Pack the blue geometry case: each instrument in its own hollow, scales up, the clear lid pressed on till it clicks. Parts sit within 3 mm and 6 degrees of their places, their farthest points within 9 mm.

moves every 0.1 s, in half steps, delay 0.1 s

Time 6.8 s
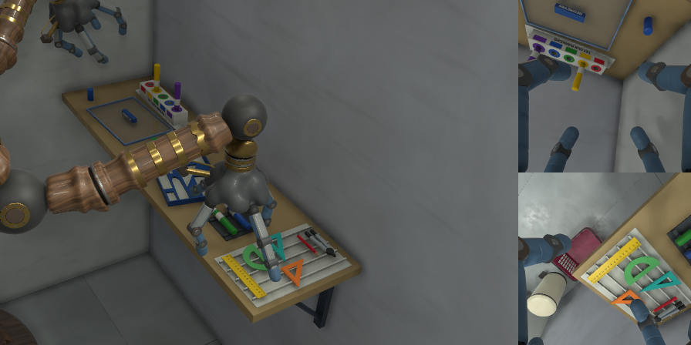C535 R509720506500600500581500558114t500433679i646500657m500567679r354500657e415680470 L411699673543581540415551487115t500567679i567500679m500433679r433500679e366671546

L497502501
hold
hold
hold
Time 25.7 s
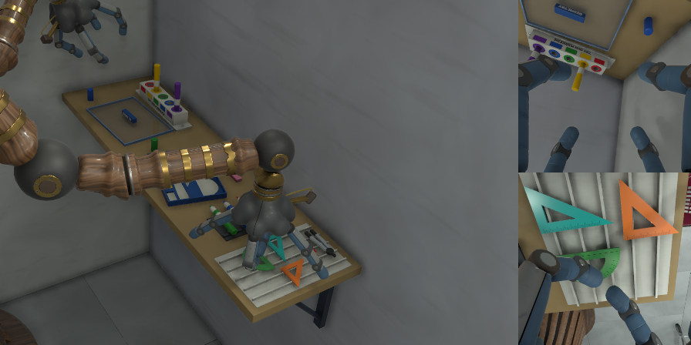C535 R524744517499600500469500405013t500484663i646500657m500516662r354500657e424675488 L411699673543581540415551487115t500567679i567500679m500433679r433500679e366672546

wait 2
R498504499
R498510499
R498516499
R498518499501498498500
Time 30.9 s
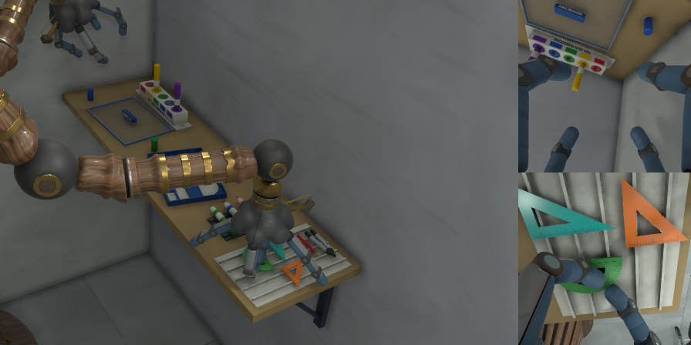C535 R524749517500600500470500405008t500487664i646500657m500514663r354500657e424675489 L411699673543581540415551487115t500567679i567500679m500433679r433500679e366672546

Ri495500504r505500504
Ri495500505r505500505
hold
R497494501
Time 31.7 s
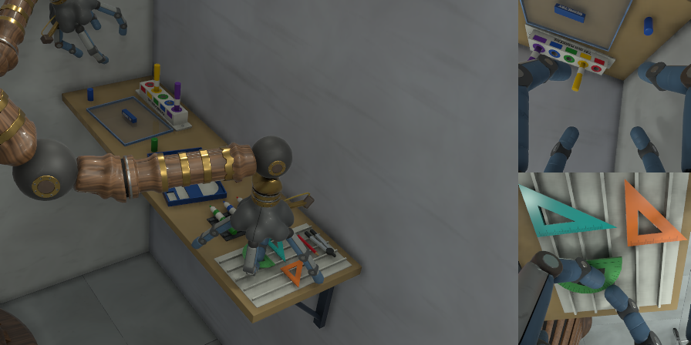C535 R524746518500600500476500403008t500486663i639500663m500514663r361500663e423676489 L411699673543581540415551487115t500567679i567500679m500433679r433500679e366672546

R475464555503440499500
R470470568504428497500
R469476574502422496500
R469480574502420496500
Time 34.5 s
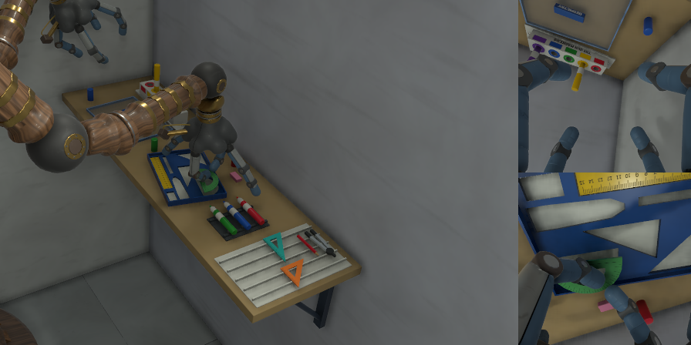C535 R494746594507599511551487585008t500487663i636500665m500514663r364500665e425671503 L411699673543581540415551487115t500567679i567500679m500433679r433500679e366672546

R498514499
R498508499
R497504496
Rt500501499
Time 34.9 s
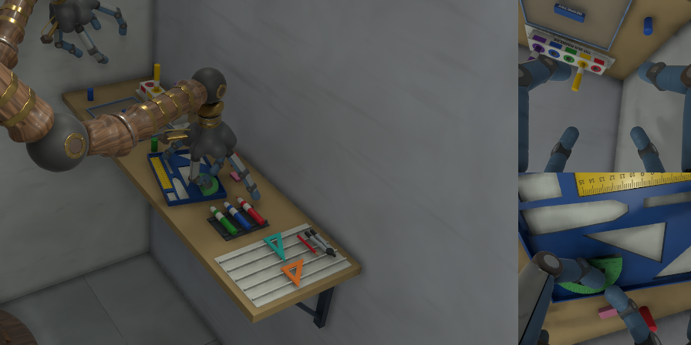C535 R494749594507599511551487585008t500487663i636500665m500514663r364500665e425671504 L411699673543581540415551487115t500567679i567500679m500433679r433500679e366672546

Rm500499500
R498500499t500499500m500501500
Rt500498500m500502500
R498498499t500497500m500503500
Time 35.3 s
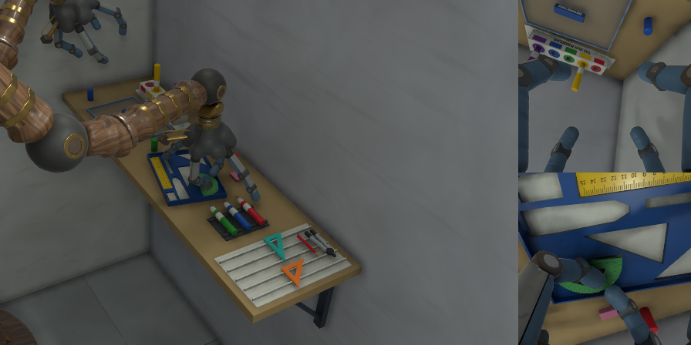C535 R494749594507599511551487585009t500486663i636500665m500515663r364500665e425671503 L411699673543581540415551487115t500567679i567500679m500433679r433500679e366672546

Rm500502500
hold
Ri504500497r496500497
Ri507500495r493500495
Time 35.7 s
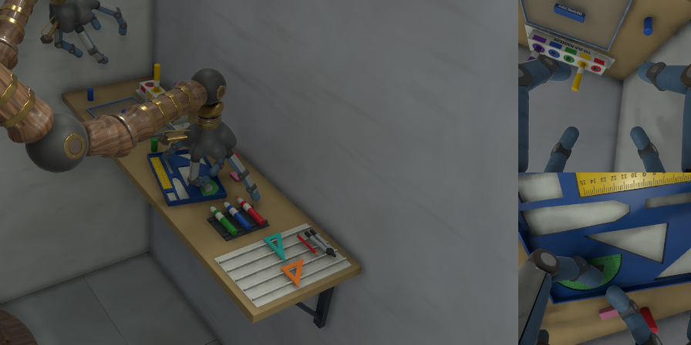C535 R494749594507599512551487585013t500483663i637500665m500517663r363500665e425671503 L411699673543581540415551487115t500567679i567500679m500433679r433500679e366672546

Ri508500494r492500494
hold
R498496499i503500497r497500497
R498488499500502500500i502500498r498500498
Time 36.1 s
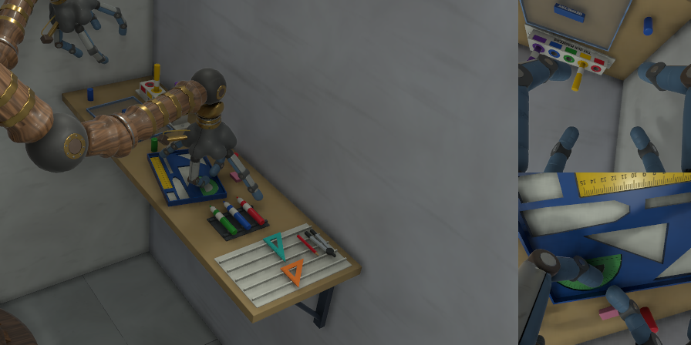C535 R494749594507599512551487585013t500483663i644500659m500517663r356500659e425671503 L411699673543581540415551487115t500567679i567500679m500433679r433500679e366672546

R499478502500506500500t500498500m500502500
R499468511496520503500
R498462521492538507500
R498472533487556507500
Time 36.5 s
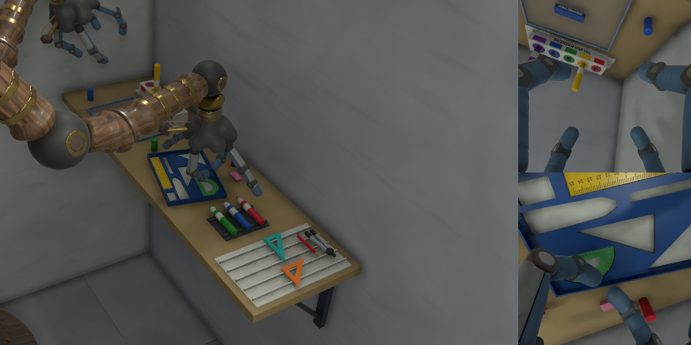C535 R494742596506600508564490576017t500482663i645500658m500518663r355500658e427668507 L411699673543581540415551487115t500567679i567500679m500433679r433500679e366672546

R500492538483566507500
R497512535486560506500
R497526526490546502500
R498530512494526499500
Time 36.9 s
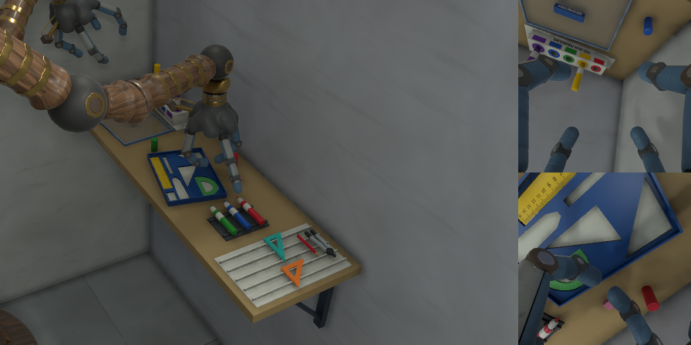C535 R494745603502600495591500541017t500482663i645500658m500518663r355500658e431657524 L411699673543581540415551487115t500567679i567500679m500433679r433500679e366672546

R498522504498510499500
R498514499
R499510497501500498500
hold
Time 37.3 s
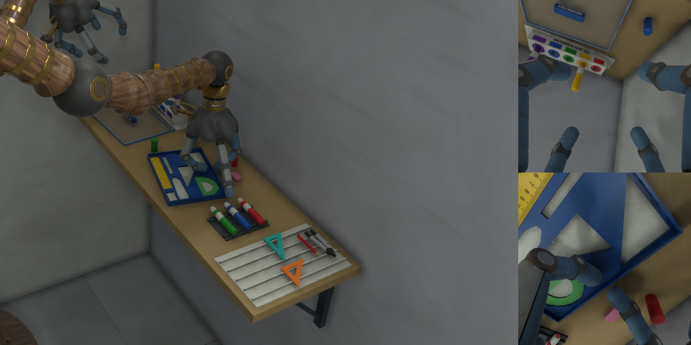C535 R494749604503600494593500537017t500482663i645500658m500518663r355500658e431655527 L411699673543581540415551487115t500567679i567500679m500433679r433500679e366672546

R499500497500500500500
hold
R496498498
hold
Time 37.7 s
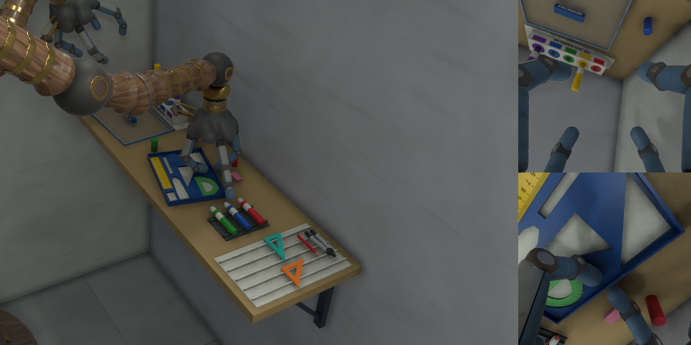C535 R494750604503600493593500537017t500482663i645500658m500518663r355500658e431655527 L411699673543581540415551487115t500567679i567500679m500433679r433500679e366672546

hold
hold
R497498496
hold
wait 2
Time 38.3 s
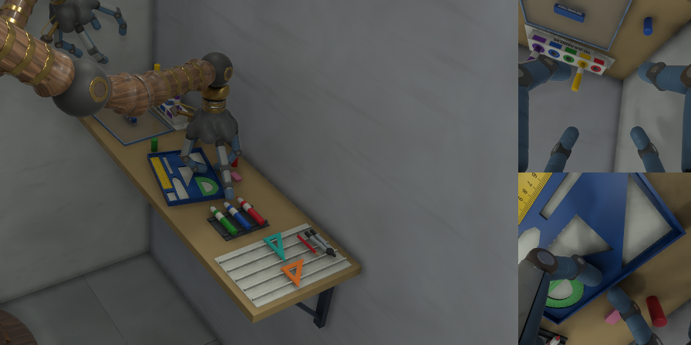C535 R494750604503600493593500537017t500482663i645500658m500518663r355500658e431655527 L411699673543581540415551487115t500567679i567500679m500433679r433500679e366672546

R497496496
R493496496
R489498494
R486498492
R484498492
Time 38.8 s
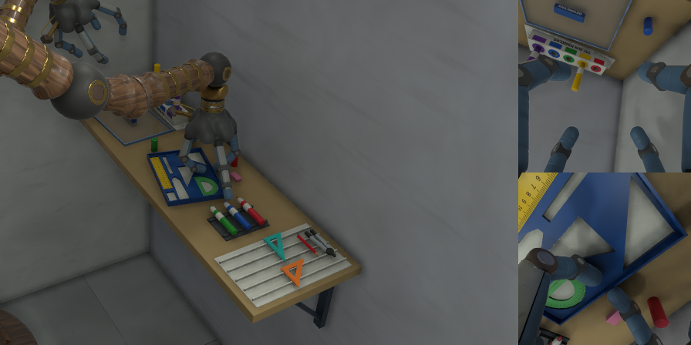C535 R493749603503600494593500537018t500482663i645500658m500519663r355500658e429657525 L411699673543581540415551487115t500567679i567500679m500433679r433500679e366672546

R483498493e501508489
R485500494e504504493
R491500495m500497498
R497492496
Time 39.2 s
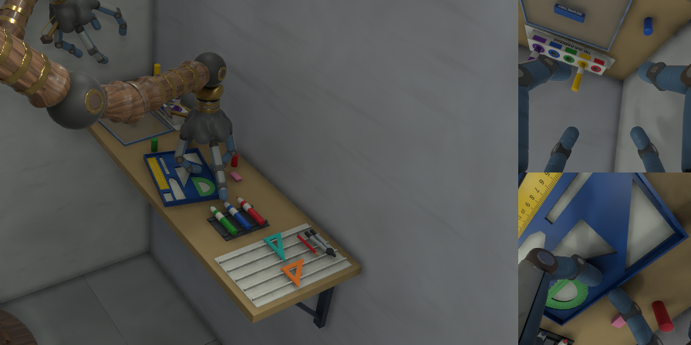C535 R490749602503600494593500537020t500482663i645500658m500521664r355500658e429660522 L411699673543581540415551487115t500567679i567500679m500433679r433500679e366672546

R499488497m500497498
R499488497m500497498
Rm500499500
R500498500m500501501
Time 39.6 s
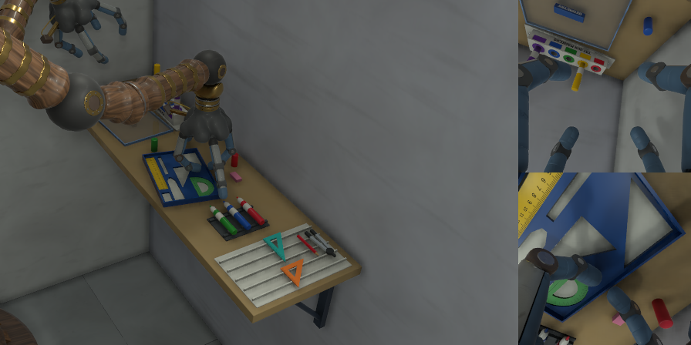C535 R490748602503600493593500537017t500482663i645500658m500518662r355500658e429660522 L411699673543581540415551487115t500567679i567500679m500433679r433500679e366672546

Rm500501501
hold
R499496497
R499488497
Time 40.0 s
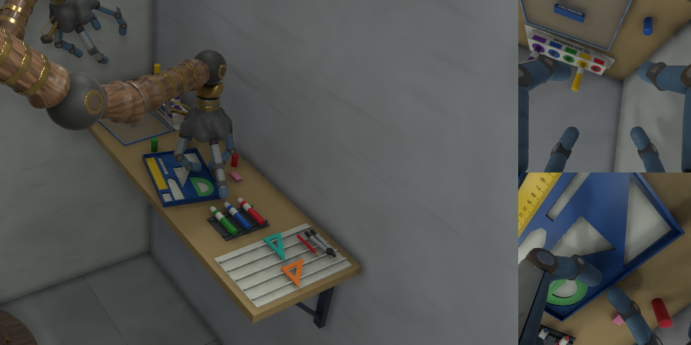C535 R490748602503600493593500537017t500482663i645500658m500518663r355500658e429660522 L411699673543581540415551487115t500567679i567500679m500433679r433500679e366672546

R504480497501498498500
R518472496504494497500
R535466494507490495500
R556472493512484490500
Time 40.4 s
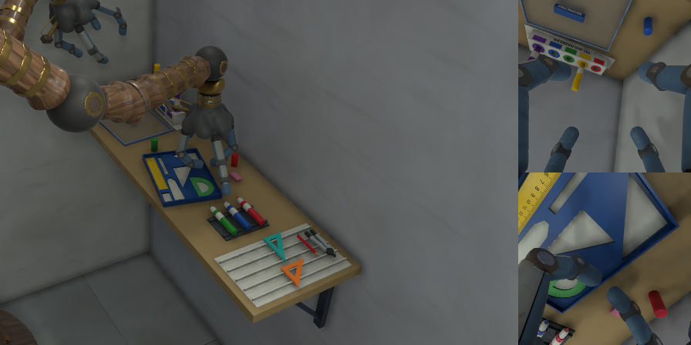C535 R494743602504600496592498540017t500482663i645500658m500518663r355500658e431660520 L411699673543581540415551487115t500567679i567500679m500433679r433500679e366672546

R571486490515478490500
R566502492513480489500
R551514493509486491500
R530520495506490494500
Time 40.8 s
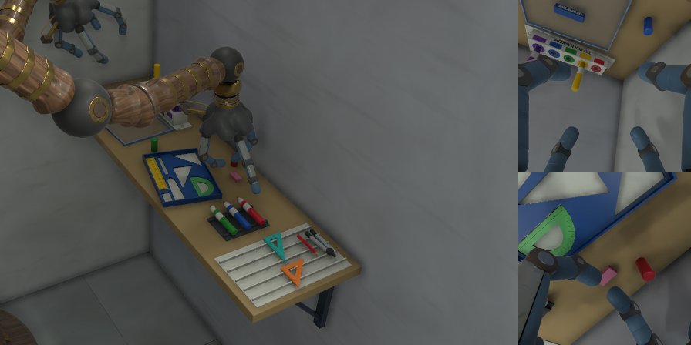C535 R508742601511599506585487552017t500482663i645500658m500518663r355500658e434659516 L411699673543581540415551487115t500567679i567500679m500433679r433500679e366672546

R512514499505496496500
R500508500
hold
Rm500502501
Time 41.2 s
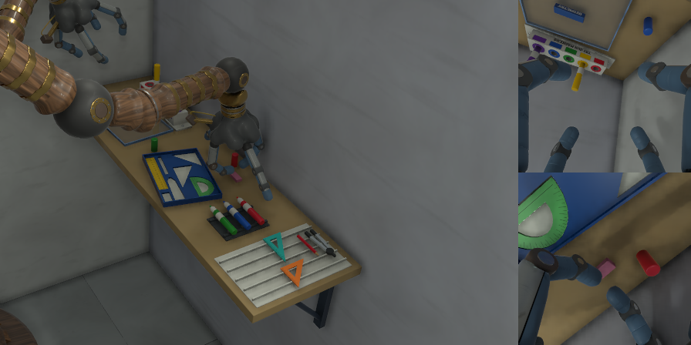C535 R511745601513599509583484554017t500482663i645500658m500518662r355500658e434659516 L411699673543581540415551487115t500567679i567500679m500433679r433500679e366672546

hold
hold
R498504499500498500500
R498512499
R496518498499498502500
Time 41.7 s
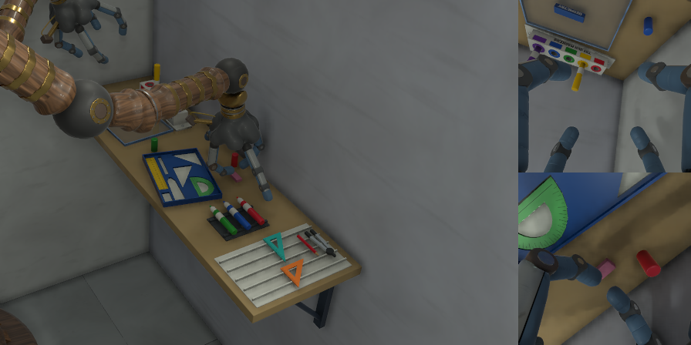C535 R511746601514599509582483554017t500482663i645500658m500518663r355500658e434659516 L411699673543581540415551487115t500567679i567500679m500433679r433500679e366672546

R496520498499496502500
R498516499
R499510497m501501500
R499506497
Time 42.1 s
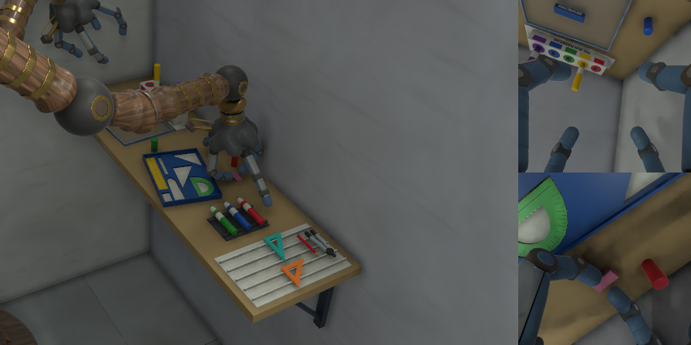C535 R511750601513599509581484556017t500482663i645500658m500519663r355500658e434659517 L411699673543581540415551487115t500567679i567500679m500433679r433500679e366672546

hold
hold
hold
Rt500505500m500495500
hold
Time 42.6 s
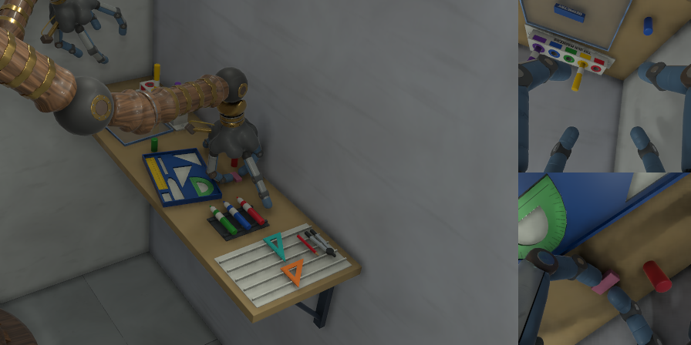C535 R511751601513599509581484556018t500482663i645500658m500519663r355500658e434659517 L411699673543581540415551487115t500567679i567500679m500433679r433500679e366672546

Rt500505500
Rt500501498m500498498
R496500498t500501498i497500503r503500503
Ri495500504r505500504
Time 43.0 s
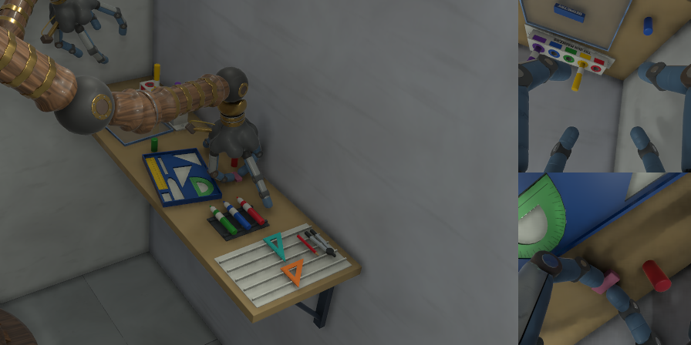C535 R511751601513599509581484556012t500485663i645500658m500516663r355500658e434658517 L411699673543581540415551487115t500567679i567500679m500433679r433500679e366672546

Ri494500505r506500505
Ri494500505r506500505
hold
hold
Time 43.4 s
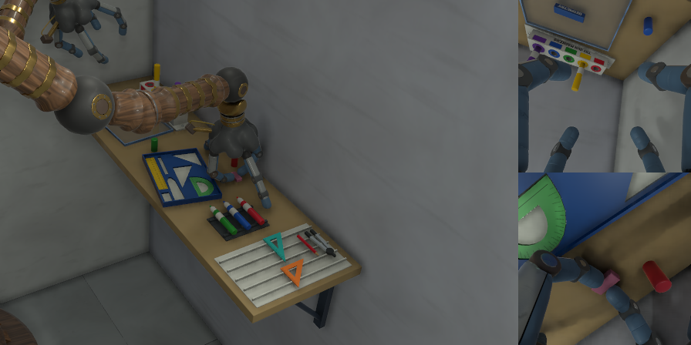C535 R511751601513599509581484556012t500485663i639500663m500516662r361500663e434658517 L411699673543581540415551487115t500567679i567500679m500433679r433500679e366672546

R496490498500498500500
R494478494498494499500
R489466492496478500500
R480460487493462501500
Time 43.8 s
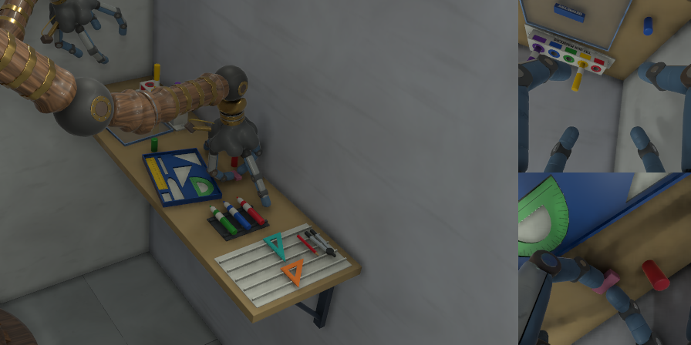C535 R510748600513599509579485560012t500485663i638500665m500516662r363500665e434660515 L411699673543581540415551487115t500567679i567500679m500433679r433500679e366672546

R470462479492444502500
R464468474489430503500
R462472473489422503500
R461478472489418503500
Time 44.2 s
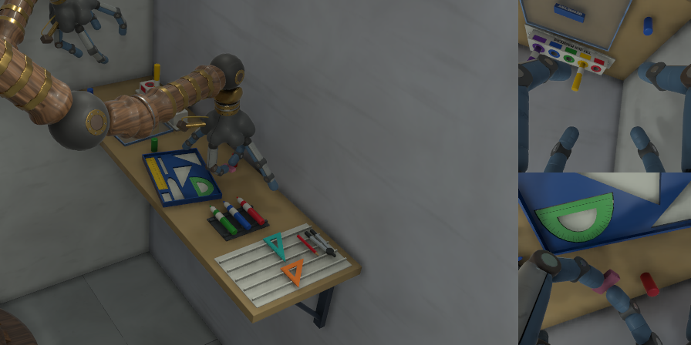C535 R503740596508599507544490589012t500485663i637500665m500516662r363500665e433664508 L411699673543581540415551487115t500567679i567500679m500433679r433500679e366672546

R460484474491418504500e511502472
R460486474492418507500
R459490471492418507500
R459492471494418508500
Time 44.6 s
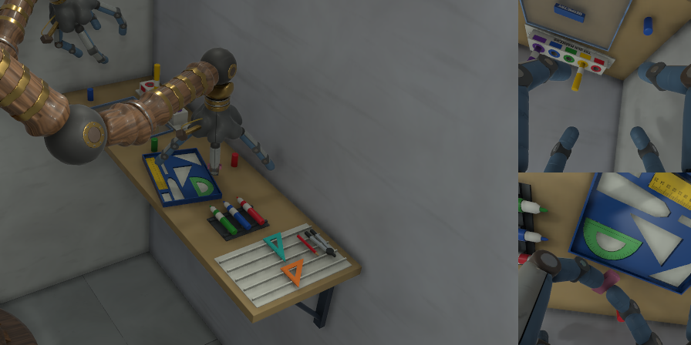C535 R495737590502600503482497598012t500485663i637500665m500516662r363500665e434666500 L411699673543581540415551487115t500567679i567500679m500433679r433500679e366672546

R459494471495418509500
R459496471497418510500
R459498471499418511500
R461500472500418509500
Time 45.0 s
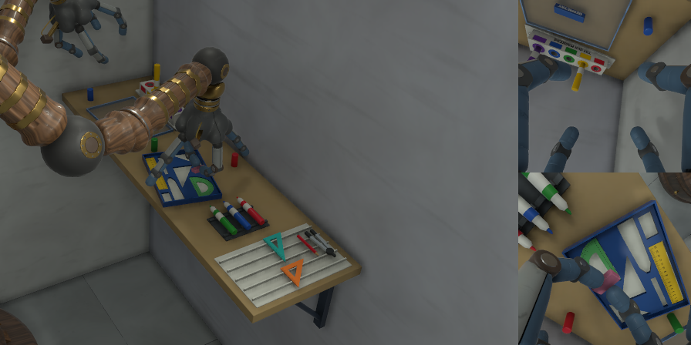C535 R485736583495600500427497568012t500485663i637500665m500516662r363500665e434668494 L411699673543581540415551487115t500567679i567500679m500433679r433500679e366672546

R461502472502418510500
R460506474502418513500e513496475
R460510474502420513500e513494475
R462512473505424512500
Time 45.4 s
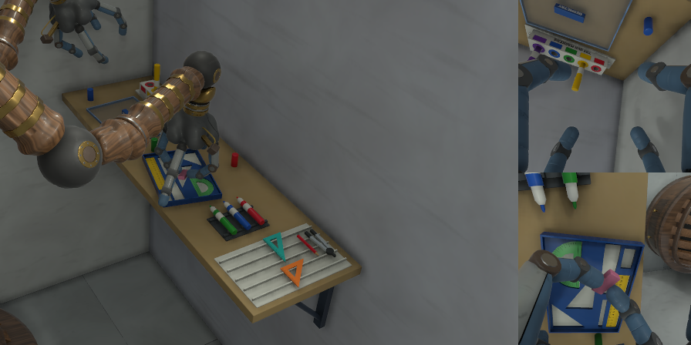C535 R477737577489599496401489511012t500485663i637500665m500516662r363500665e435668487 L411699673543581540415551487115t500567679i567500679m500433679r433500679e366672546

R468516479506436510500
R474520484504452509500
R483520489502470505500
R492518494501486503500
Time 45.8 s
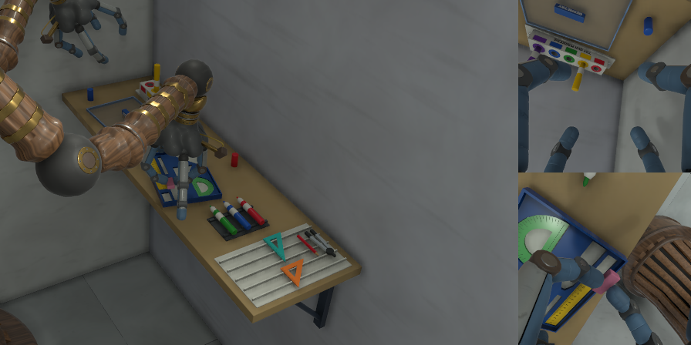C535 R470741573484599494407483467012t500485663i637500665m500516662r363500665e435669484 L411699673543581540415551487115t500567679i567500679m500433679r433500679e366672546

hold
R498502499500500500500
R498498499500500500500
hold
hold
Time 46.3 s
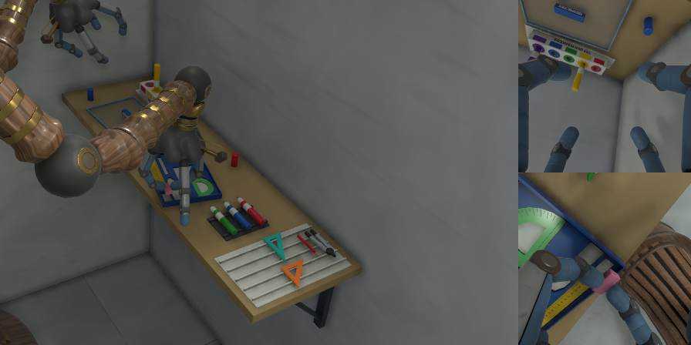C535 R470743572484598493409482463012t500485663i637500665m500516662r363500665e434669484 L411699673543581540415551487115t500567679i567500679m500433679r433500679e366672546

hold
R499498502
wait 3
R497504501501500498500
R497510501502500496500
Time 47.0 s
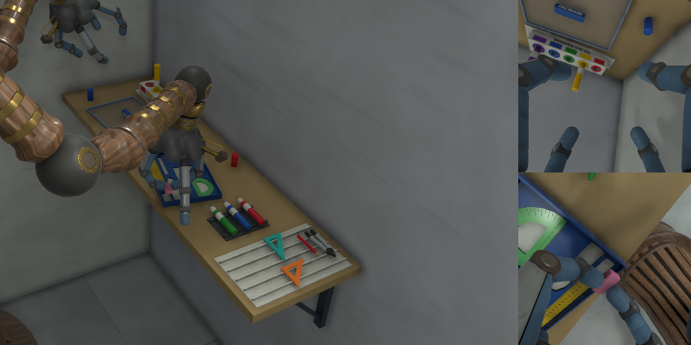C535 R470743573484598494409483463012t500485663i637500665m500516662r363500665e434669484 L411699673543581540415551487115t500567679i567500679m500433679r433500679e366672546

R497514501503500495500
R497516501
R497514501
R497510501501500498500
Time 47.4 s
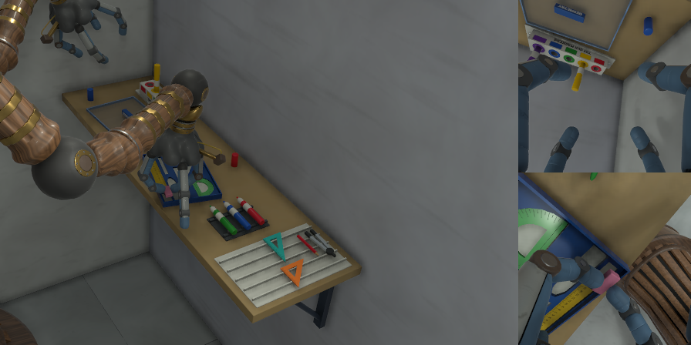C535 R470747573486599495408485463012t500485663i637500665m500516662r363500665e433670484 L411699673543581540415551487115t500567679i567500679m500433679r433500679e366672546

R498504499
R496500498i499500500m500499500r501500500
Ri499500500r501500500
Rt500499500i501500500m500501500r499500500
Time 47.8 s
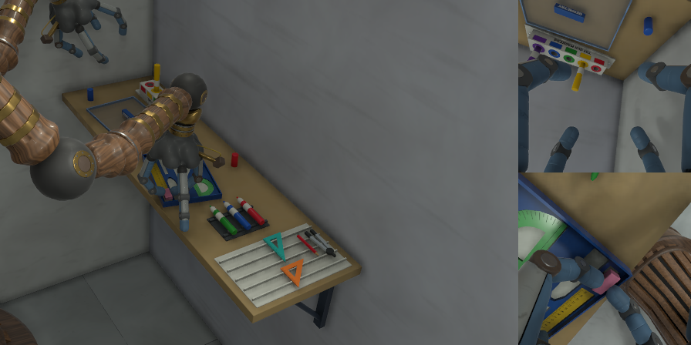C535 R470748573487599495408486463012t500485663i636500665m500517663r364500665e432671483 L411699673543581540415551487115t500567679i567500679m500433679r433500679e366672546

Rt500498500
Rm500502499
Rt500498500i501500499m500501500r499500499
Rt500498500i504500496r496500496
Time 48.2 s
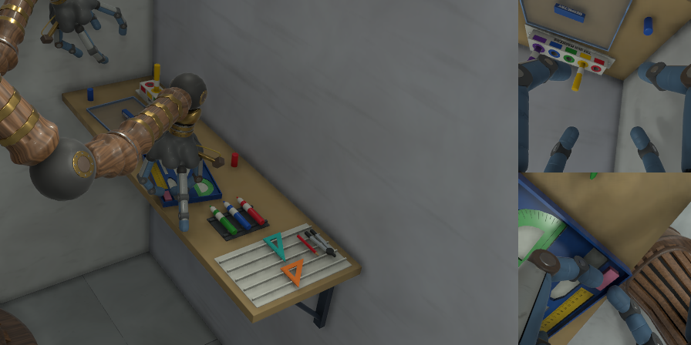C535 R470748573487599495408486463015t500483663i638500664m500518662r362500664e432671483 L411699673543581540415551487115t500567679i567500679m500433679r433500679e366672546

Ri506500495r494500495
Ri506500495r494500495
Rr496500496
Ri501500498r498500498
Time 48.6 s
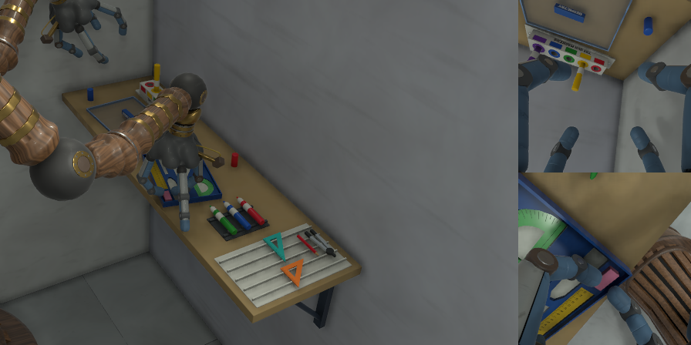C535 R470748573487599495408486463017t500482663i645500659m500518663r356500659e432671483 L411699673543581540415551487115t500567679i567500679m500433679r433500679e366672546

R500498500i502500498
R504492497i504500496
R508482493498502499500i503500497
R526476485499504497500i505500496
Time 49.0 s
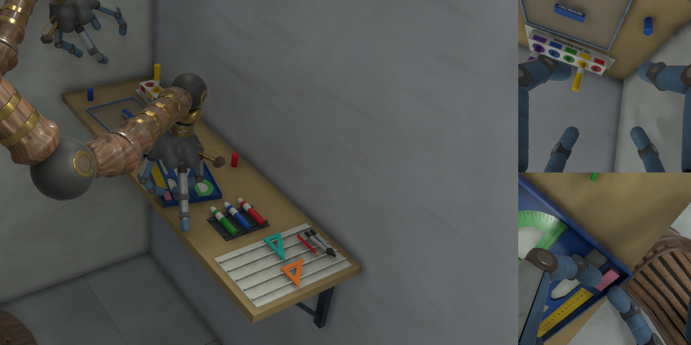C535 R470747573487599495408486463017t500482663i642500661m500518663r354500657e433670483 L411699673543581540415551487115t500567679i567500679m500433679r433500679e366672546

R545474476501506498500t500503500i504500497m500497500
R566476465502508496500t500502499m500497498
R584480457501510494500t500507495i499500500m500489493r505500504
R591484453501512494500t500501499i501500499m500499499r500500501
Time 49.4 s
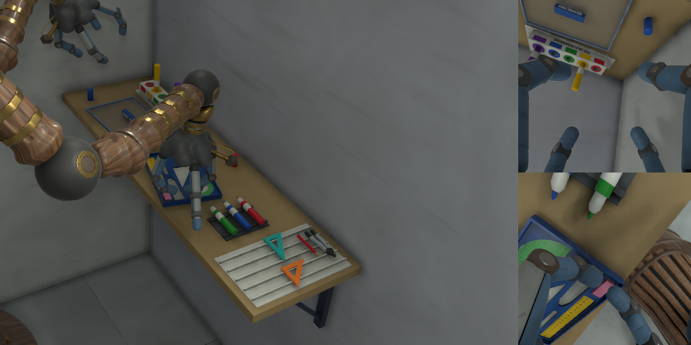C535 R483742567489599496406489468012t500484662i645500658m500516662r354500657e437667479 L411699673543581540415551487115t500567679i567500679m500433679r433500679e366672546

R593488452501512494500t500505497i497500503m500493495r504500503
R594490451501512494500t500498503i502500498m500503504r497500498
R593492452501512494500t500501500i499500501m500498500r499500500
R594496451499512493500t500505497i497500503m500492495r506500505
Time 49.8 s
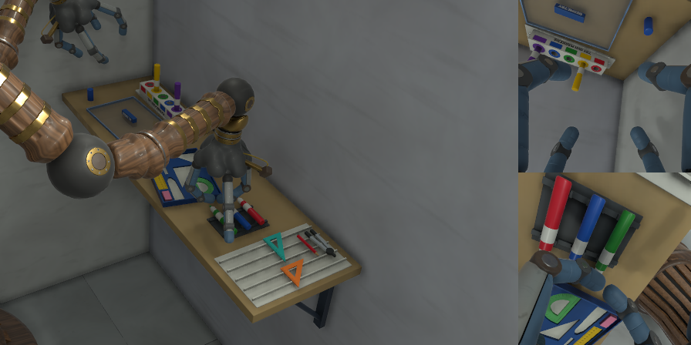C535 R504740556493600498403492477005t500487661i643500660m500511660r355500658e444661477 L411699673543581540415551487115t500567679i567500679m500433679r433500679e366672546

R594498451500512491500t500499502i505500496m500503503r500500499
R591500453502512492500i504500496m500505504
R587504456501512494500
R573506462501510494500i503500497r497500498
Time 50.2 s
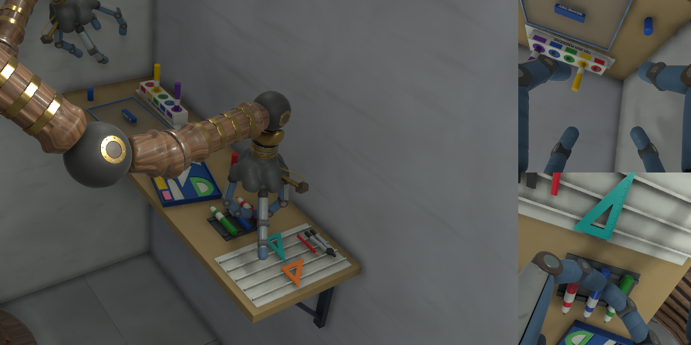C535 R526741545496600499401496486007t500486662i643500660m500513662r356500659e451654478 L411699673543581540415551487115t500567679i567500679m500433679r433500679e366672546

R556508471501508494500r499500500
R534510482
R516508491500502496500
R505504496i504500496
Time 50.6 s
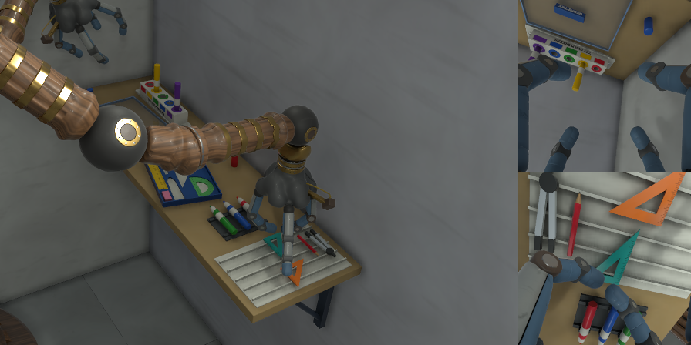C535 R537743540499600500400499491009t500485663i643500660m500514663r354500658e455650480 L411699673543581540415551487115t500567679i567500679m500433679r433500679e366672546

hold
hold
hold
hold
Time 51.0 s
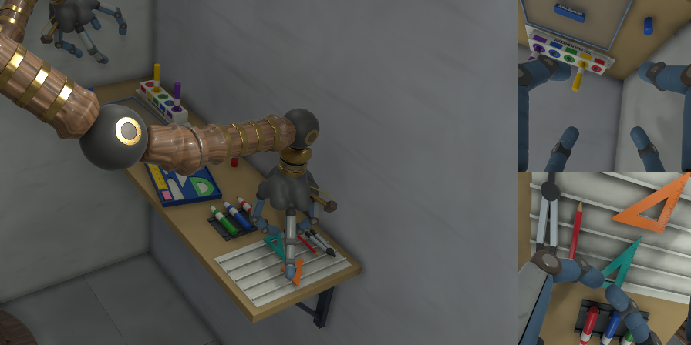C535 R538744539500600500400500491009t500485663i643500660m500514663r354500658e454650480 L411699673543581540415551487115t500567679i567500679m500433679r433500679e366672546

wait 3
R496502500
R496510500
R497516501
R497518501
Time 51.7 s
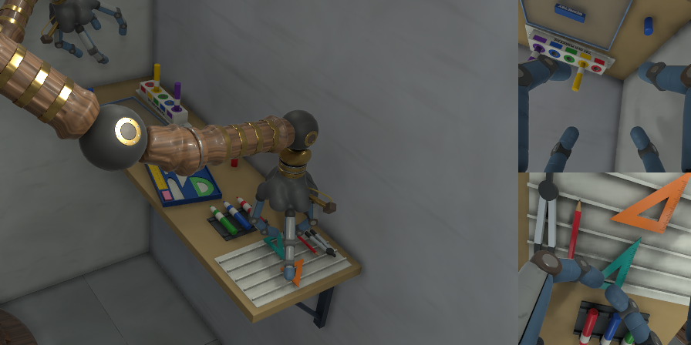C535 R538746539500600500400500491009t500485663i643500660m500514663r354500658e454650481 L411699673543581540415551487115t500567679i567500679m500433679r433500679e366672546

R496516500
R495512502
R497506501
hold
